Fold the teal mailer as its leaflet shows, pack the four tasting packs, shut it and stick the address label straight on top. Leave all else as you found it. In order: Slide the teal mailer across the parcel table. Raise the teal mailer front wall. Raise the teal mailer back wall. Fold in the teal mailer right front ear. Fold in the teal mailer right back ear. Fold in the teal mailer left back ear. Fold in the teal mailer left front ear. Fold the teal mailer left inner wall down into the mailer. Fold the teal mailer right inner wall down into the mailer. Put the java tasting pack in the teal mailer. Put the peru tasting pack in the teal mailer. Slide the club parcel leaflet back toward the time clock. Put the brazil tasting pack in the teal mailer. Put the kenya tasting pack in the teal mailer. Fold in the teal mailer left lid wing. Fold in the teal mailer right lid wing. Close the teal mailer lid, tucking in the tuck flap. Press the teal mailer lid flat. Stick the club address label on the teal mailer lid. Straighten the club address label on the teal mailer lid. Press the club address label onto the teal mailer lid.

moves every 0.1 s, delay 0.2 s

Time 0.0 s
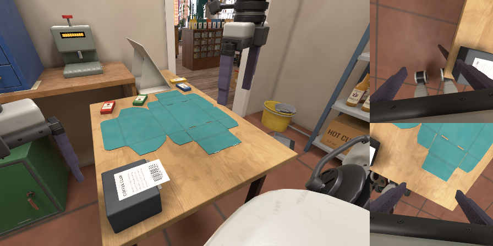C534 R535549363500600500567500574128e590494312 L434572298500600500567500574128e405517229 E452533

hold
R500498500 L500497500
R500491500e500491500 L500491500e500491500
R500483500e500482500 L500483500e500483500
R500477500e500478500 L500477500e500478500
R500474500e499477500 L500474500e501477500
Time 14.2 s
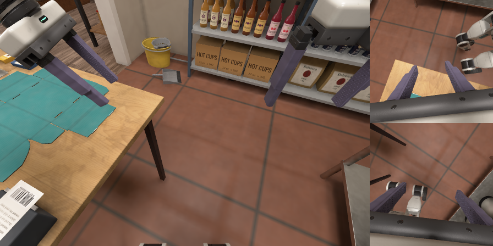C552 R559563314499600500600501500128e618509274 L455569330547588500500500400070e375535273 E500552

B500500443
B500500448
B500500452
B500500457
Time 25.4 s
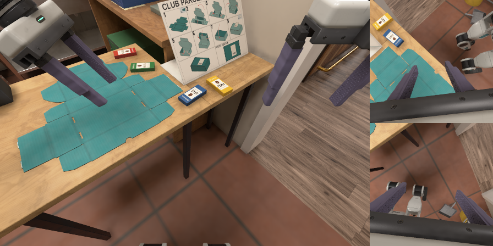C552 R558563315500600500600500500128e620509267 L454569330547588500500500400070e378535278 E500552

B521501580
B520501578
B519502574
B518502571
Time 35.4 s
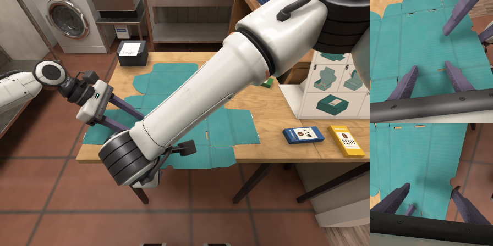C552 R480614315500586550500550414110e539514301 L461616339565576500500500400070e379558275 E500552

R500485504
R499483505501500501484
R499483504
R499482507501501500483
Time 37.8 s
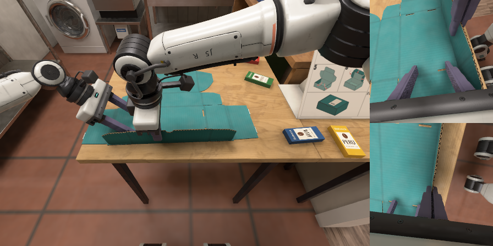C552 R479608323499599510503510401003e551521305 L461615340564576503502501400071e379558274 E500552

L500481500499500500509
R501501499498502500500 L499475506495493498500
R501501497497501500500 L495478513488484496500
R501501495496501500500 L493481518484479494500
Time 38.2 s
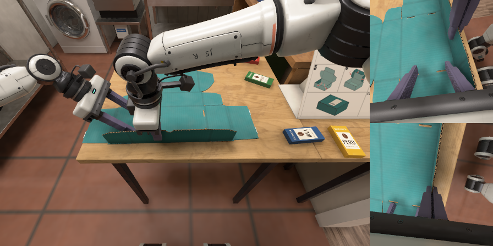C552 R479608323500599510502510401003e551521305 L461610340565576502504500400070e379556274 E500552

R501501494495501500500 L493482519484479494500
R501501495495501500500 L493483518483479494500
R500502495496502500500 L493482518483479493500e501492504
R500502495496502500500 L492483519482479493500
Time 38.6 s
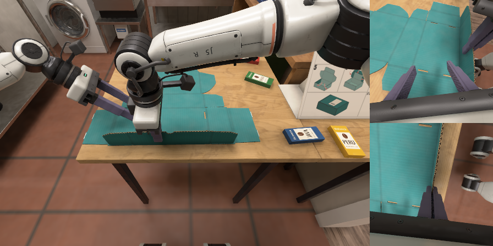C552 R480608322500600505501505400003e552521305 L457602348570572505532476409080e379554276 E500552

R501502494495501500500 L490486519482479493500
L489489520482480492500
L487490520482481492500
L486491520481481492500
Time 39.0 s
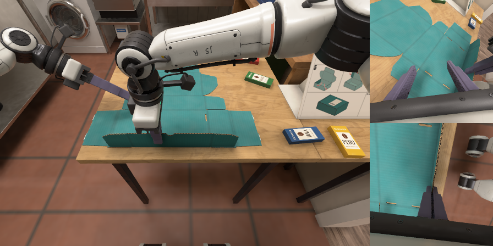C552 R480608320500600501500501400003e552523306 L453595356575566510554448434080e380552278 E500552

L486491521481481492500
L487492521480482492500
L487492520480483491500
L486491520480483491500
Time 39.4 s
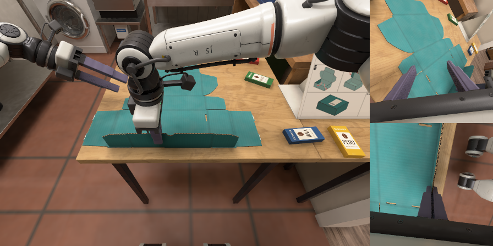C552 R480608320500600501500501400003e552523306 L447591365579559514560426470080e382551281 E500552

L486491520480483491500
L492494515486488494500
L497498506495495498500
L499499501
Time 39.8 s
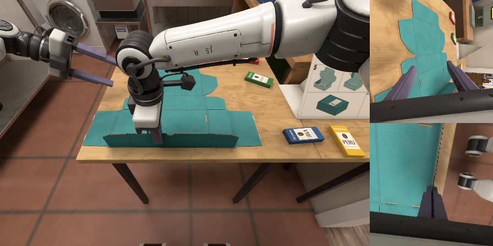C552 R480608320500600501500501400003e552523306 L441587373583553517552415509079e388551287 E500552

hold
L500501501
R501499498498501502500 L501511501
R503494498498500506500 L502525501e504508501
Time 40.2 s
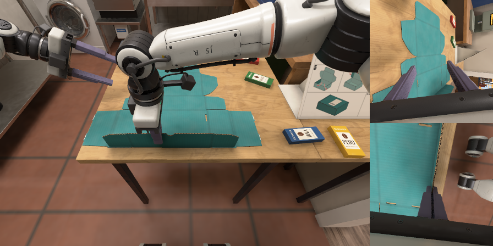C552 R480608320500600501500501400003e552523306 L441587374583552518551415511079e389550287 E500552

R503490500499500509500 L503533501e506510502
R504489501499501510500 L504534501
R503489501499501510500 L502530501
R503489500499500511500 L502525500
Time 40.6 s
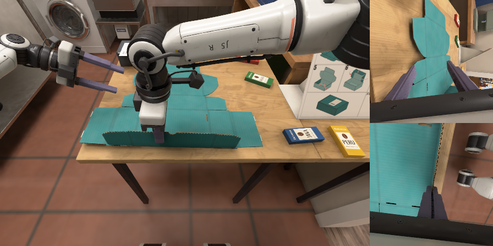C552 R482605319493600500500500400003e557522306 L442598375583552518551415511079e391553288 E500552

R502492500499500508500 L501516500
hold
L500501501
hold
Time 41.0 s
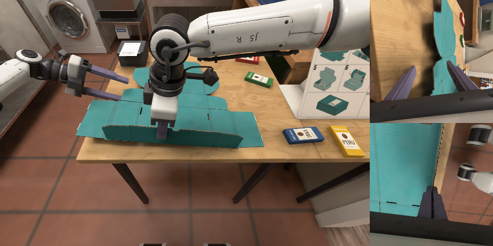C552 R483601320483599500500500400003e567521306 L443607375583552518551415511079e394558289 E500552

R499501500500500503500
hold
hold
R499500500
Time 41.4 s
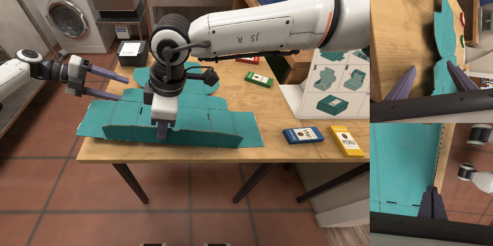C552 R483601320483599500499500400003e567521305 L443607375583552518551415511079e394558289 E500552

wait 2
L501500499
hold
L500501500
hold
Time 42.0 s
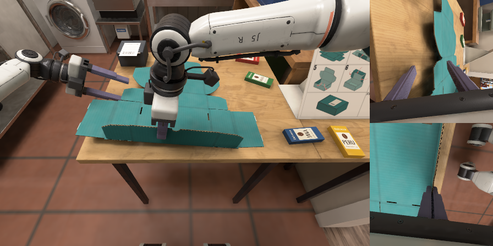C552 R483601320483598500499500400003e567521305 L443607375583553518551415511079e394558289 E500552

hold
L513500500
L527500500
L532500500
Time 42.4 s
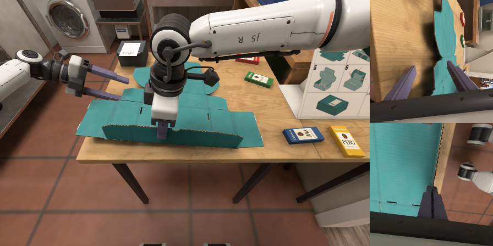C552 R483601320483598500499500400003e567521305 L444607375583553518551415511079e394558289 E500552

L531500500
L531500500e502500501
L531500500e504499504
L531500501
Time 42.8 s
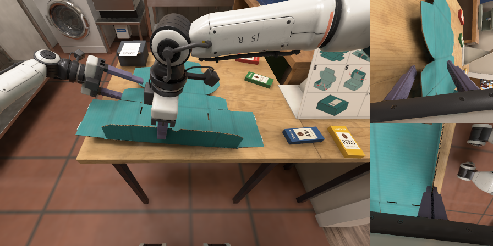C552 R483601320483598500499500400003e567521305 L458607375583553518551415511079e394560289 E500552

R499501500499500501500 L529500501
R497506499499500498500 L518500499
R496510499499499495500 L506500499
R495512499500499493500
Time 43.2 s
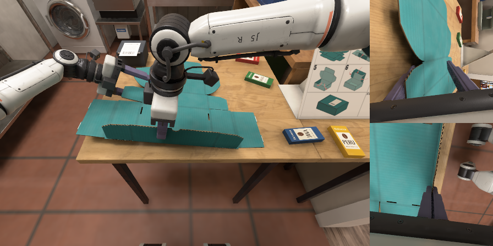C552 R483601320483599500499500400003e567521305 L470607375583553517551415511080e397560291 E500552

R496512500500499492500
R497511500499499491500
R497510499499499492540
R498507497500499495540
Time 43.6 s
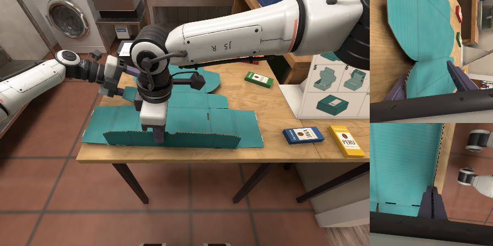C552 R481606320494600500499500400003e558522306 L471607375583552518551415511080e397560291 E500552

R499503495500499498540
R500504493499499498540
R500502496499499499540
R501501500499499500540
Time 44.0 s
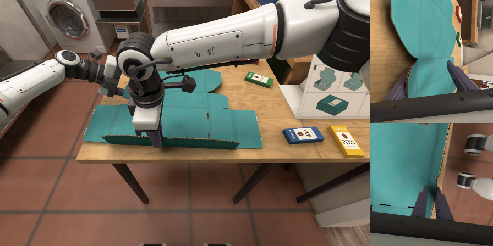C552 R480608318499600500498500400028e553523306 L471607375583552518551415511080e397560291 E500552

R502502505500500500540
R502503507500500500540
R501504506499500500540
R500504508497500499540
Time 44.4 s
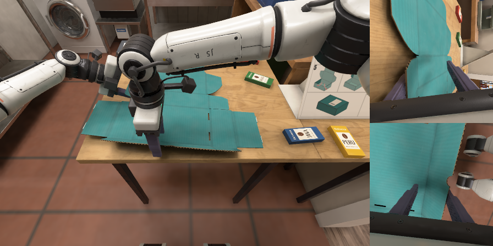C552 R480609319500600499499499400079e552524306 L471607375583552518551415511080e397560291 E500552

R500505509494500499520
R499508507495500500500
R500512504497500501500
R500512502
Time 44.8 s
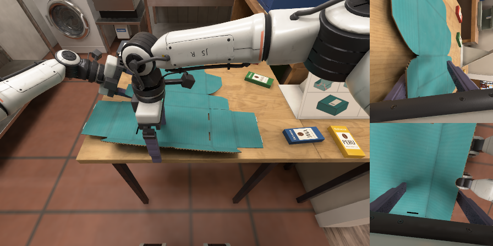C552 R481611322501600493499493400127e551527306 L471607375583552518551415511080e397560291 E500552

R500510501499500500500
R500510501
R501512500
R501511500
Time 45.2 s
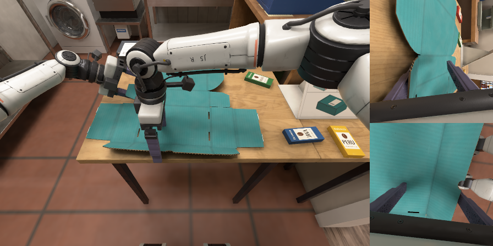C552 R480614323500600492499492400127e550530307 L471607375583552518551415511080e397560291 E500552

hold
hold
L501500499504505500490
L501499498510511501500
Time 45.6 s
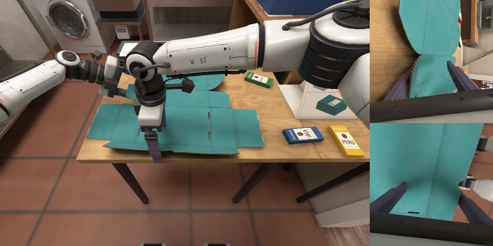C552 R480615324500600494499494400126e550530307 L471607375583552518551415510080e397561291 E500552

L502500498512514501500
L502500500513513501500
L503498500513513500500
L502497498513514500500
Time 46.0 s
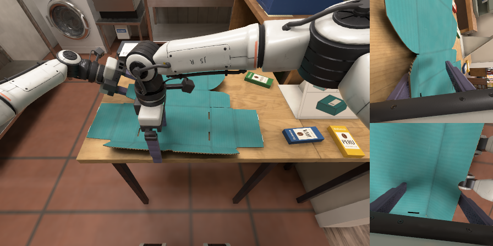C552 R480615324500600495498495400127e550530307 L471607374585552512553415493072e400561293 E500552

L502497498513514500500
R500508496 L502497498513513500500
L503497498513514500500
L503497498513514500484
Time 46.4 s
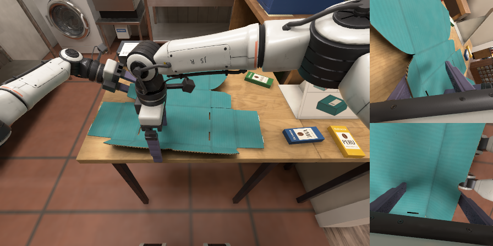C552 R481615324500600495498495400127e550530307 L471608372587550504548420464071e405562295 E500552

L504496498514514500500
L504496497514514500500
L503496497514512499500
L503495494514511498483
